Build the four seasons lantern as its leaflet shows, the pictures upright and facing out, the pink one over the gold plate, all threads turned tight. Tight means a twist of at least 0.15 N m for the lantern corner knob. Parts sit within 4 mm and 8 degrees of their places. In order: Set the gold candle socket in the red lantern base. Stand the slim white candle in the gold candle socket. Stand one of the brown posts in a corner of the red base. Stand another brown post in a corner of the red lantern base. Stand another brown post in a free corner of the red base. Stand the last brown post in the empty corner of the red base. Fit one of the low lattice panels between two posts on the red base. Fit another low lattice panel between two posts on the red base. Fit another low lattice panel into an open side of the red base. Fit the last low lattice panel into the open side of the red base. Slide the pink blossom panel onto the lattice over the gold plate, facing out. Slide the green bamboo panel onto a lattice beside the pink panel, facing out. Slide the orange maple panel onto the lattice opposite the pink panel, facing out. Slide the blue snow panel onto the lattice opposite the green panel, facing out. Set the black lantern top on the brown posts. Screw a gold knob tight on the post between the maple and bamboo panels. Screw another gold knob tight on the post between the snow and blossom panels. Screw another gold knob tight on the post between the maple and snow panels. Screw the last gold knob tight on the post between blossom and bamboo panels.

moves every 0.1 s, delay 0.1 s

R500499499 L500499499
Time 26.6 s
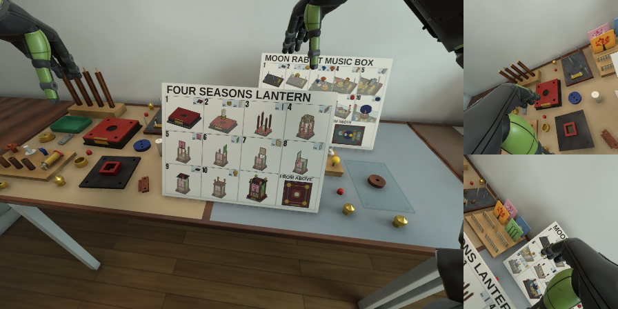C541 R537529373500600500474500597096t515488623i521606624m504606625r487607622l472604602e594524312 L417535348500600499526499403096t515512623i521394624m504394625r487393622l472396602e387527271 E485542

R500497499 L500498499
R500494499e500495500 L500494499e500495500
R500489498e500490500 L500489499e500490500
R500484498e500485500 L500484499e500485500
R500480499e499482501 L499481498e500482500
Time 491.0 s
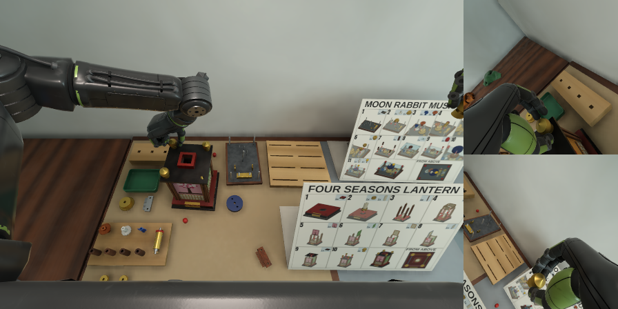C555 R598553318499600500460500591019t515528625i524561625m506561626r490543556l478542551e633544238 L454613346499600500598501480031t515476624i524430625m506430626r490460566l479461560e415540314 E500555

Lt500497500i500503500m500504499
L500499499499500499500t500496500i500505500m500506499
L499500499499501498500m500505500
Lt500497500i500505500m500504500
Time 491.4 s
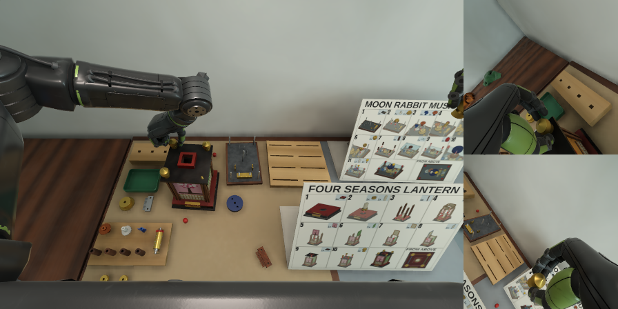C555 R598553318499600500460500591019t515528625i524561625m506561626r490543556l478542551e633544238 L455613346499600499598500480024t515473624i524434625m506434625r490460566l479461560e414541314 E500555

Lt500497500i500505500m500504500
L499499499500501500500t500497500i500505500m500505500
Lt500501500i500503500m500499500
Lt500496499i500501499m500501499r500500499l500500499
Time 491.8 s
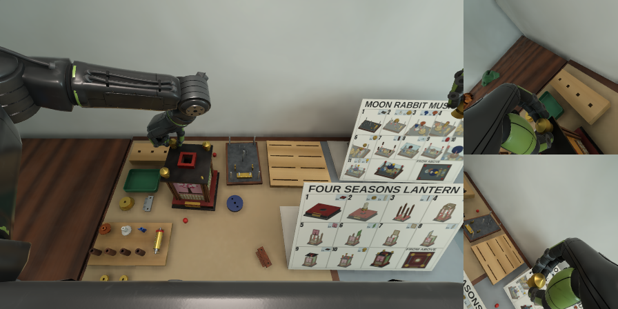C555 R598553318499600500460500591019t515528625i524561625m506561626r490543556l478542551e633544238 L455613346500600499598500478020t515473625i524438626m506437626r490460566l479461560e414541314 E500555

L499499499500502500500t501490498i499502499m500503498r500500497l500500497
L499499499500519500500t501491498l501500497
L498499499501540500500t500492498i499504499m500504499r500500497e479488489
L498499499501552500500r500500497l501499498
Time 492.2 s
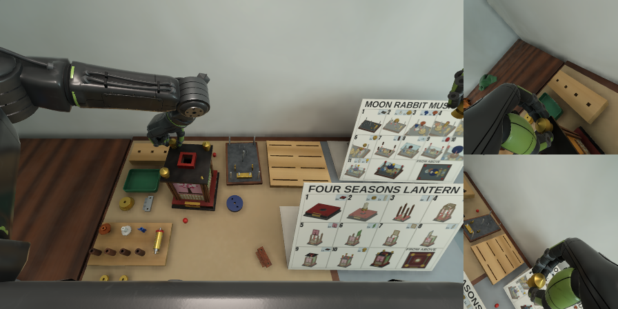C555 R598553318499600500460500591019t515528625i524561625m506561626r490543556l478542551e633544237 L455613346500600499595500468019t516471624i524437625m506437625r490460564l479461558e412540313 E500555

L499499499500554500500i500505499m500504499l501500498
L499499499500554500500t499491498r500500497l500500498e462492474
L499499499500554500500t499490497i499506498m500505498l500500498
L499499499501555500500t499489497r500499497l500500498e462495467
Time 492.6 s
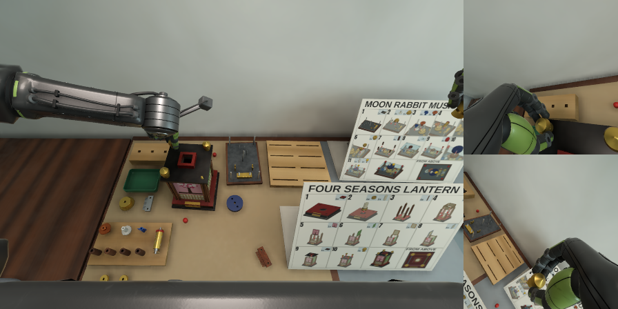C555 R598553318499600500460500591019t515528625i524561625m506561626r490543556l478542551e633544238 L455613346499600499536499407018t516471624i524438626m506437625r490460560l479460555e394535301 E500555

L499499499501555500500l500499498
L498499499500548500500r500499498l500499498
L498499499500540499500r500499498e491487485
L499499499500536499500
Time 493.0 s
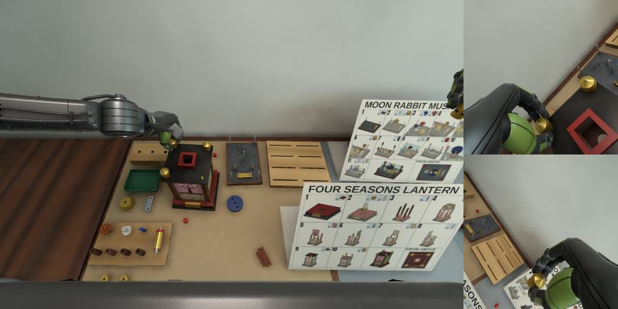C555 R598554319499600500460500591019t515528625i524561625m506561626r490543556l478542551e634544238 L455614346498600499469499405018t516471624i524438625m506437625r490459558l478459552e385534292 E500555

L498499500500531499500r500499499l500499499
Rt500509498 L498499501500524499500
L498498501500520500500
L498499501501520501500r499499499e497509500
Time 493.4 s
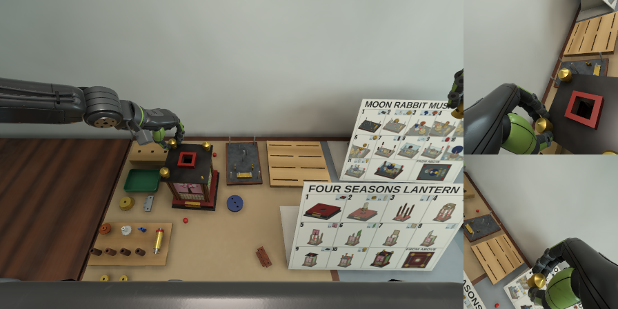C555 R598553319499600500460500591019t515528625i524561625m506561626r490543556l478542551e633544238 L455614346499600499428499431018t516471624i524438625m506437625r490458556l478458551e387525291 E500555

L499499501501520500500e489527497
L498499500500523500500
L498499500500529500500
L499499500500534500500
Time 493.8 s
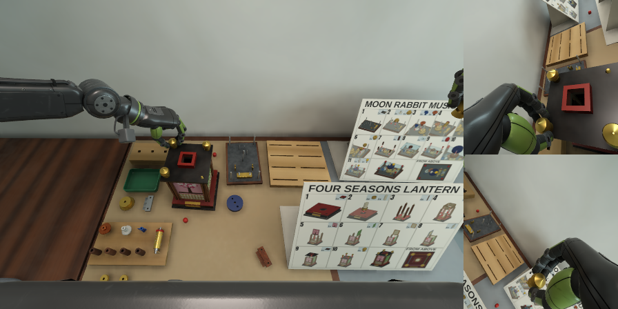C555 R598553319499600500460500591019t514528625i524561625m506561626r490543556l478542551e634544238 L455613346499600500410499457018t516471624i524438625m506437625r490457556l478458551e384536291 E500555

L499499500500538500500
L499499500500545500500e519517523
L499499499500552500500
L499499499500555500500
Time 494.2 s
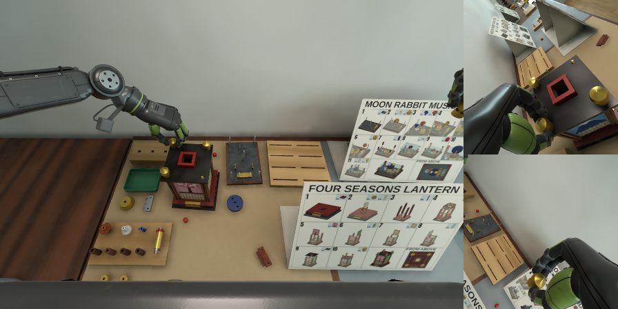C555 R598553319499600500460500591019t514528625i524561625m506561626r490543556l478542551e634544238 L455614346500600501401499516018t516471624i524438625m506437625r490457556l478458551e390544299 E500555

L499499500500556500500e541507533
L500499499500556501500
L500498499500555501500
L499499499500555501500e542501523
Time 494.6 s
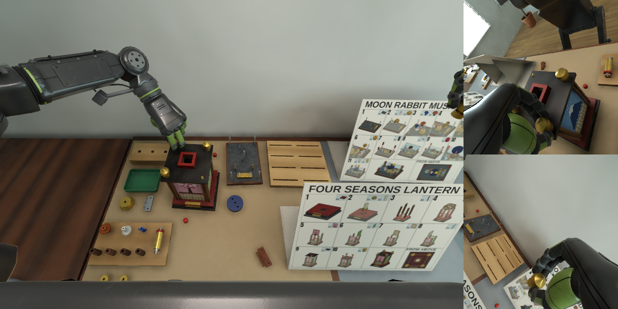C555 R598553318499600500460500591019t514528625i524561625m506561626r490543556l478542551e633544238 L455613346501600501443500583018t516470624i524438625m506437625r490457556l478458551e406546310 E500555

L499499499500555502500
L499498499500555502500e535493514
L498499499500548502500t498493498i499504499m500504499
L498498499500528501500t500498500i500501500m500501500
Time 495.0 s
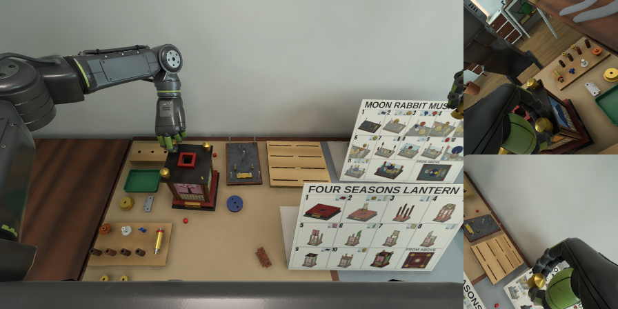C555 R598553318499600500460500591019t514528625i524561625m506561626r490543556l478542551e633545237 L455613346502600500519500598018t516470624i524438625m506437625r490457556l478458551e419544316 E500555

L498498499500509501500t500502500i500498500m500498500
Lt500503500i500496500m500496500
Lt500506500i500492500m500493500r500500501l500500501
L499499498500499500500t499507500i500492500m500492500r500502504l501502503
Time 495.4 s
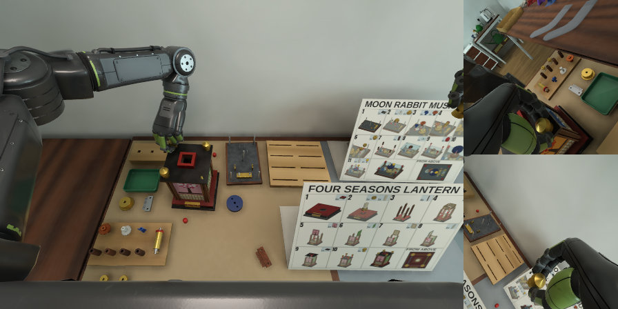C555 R598553318499600500460500591019t514528625i524561625m506561626r490543556l478542551e633544238 L455613346501600500534500594022t516473624i524436625m506435625r490457556l478458551e420544316 E500555

L500499498500492500500t499504500r500501503l501503504
L500500499500472500500m500498500r500502506l500501504
Re501500501 L499500499500454500500l500501503e481505493
L497499499500447499500r500500504
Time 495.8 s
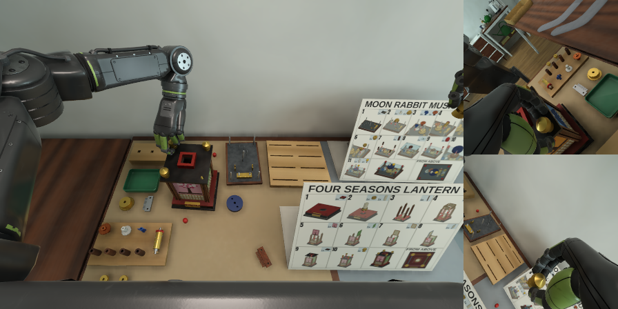C555 R598553318499600500460500591019t514528625i524561625m506561626r490543556l478542551e633544238 L455613346500600500507500600036t515479624i524428625m506427625r490460562l478460556e415546315 E500555

L498499499500446499500r500500502l501500502e465502485
L499499498500445499500r500500502l501500502
Re500500500 L499498499500445499500r500500502e459498475
L499499499500445499500l500500502
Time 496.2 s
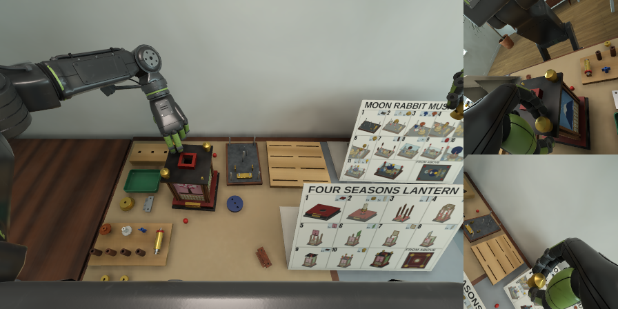C555 R598554318499600500460500591019t514528625i524561625m506561626r490543556l478542551e633545237 L455614346500600500434500575036t515479624i524428625m506428625r490460565l479461558e400547306 E500555

L499498499500452499500e466495473
L499498498500472498500
hold
L500500499501499500500
